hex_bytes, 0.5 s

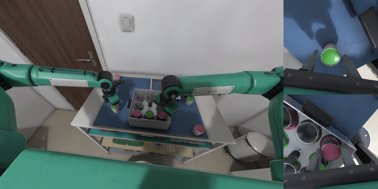R 114 460 270, 0 100 0, 62 -1 -79, 47. L -174 499 359, 1 100 0, 63 0 -78, 62. Base. Camera 567, 0 74 67, 100 0 0

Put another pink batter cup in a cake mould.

8058038408008008009A480280281680080080070A800800800
